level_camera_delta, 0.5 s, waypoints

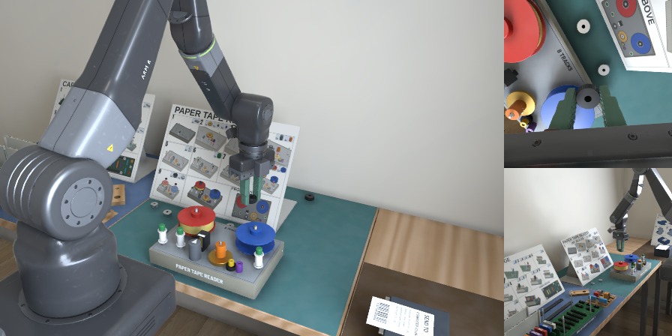R 16 507 889, 0 100 0, 74 0 68, 29. Base. Camera 1389, 2 43 90, 100 -4 0

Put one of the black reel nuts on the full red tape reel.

R444500497500397500471 B500500500
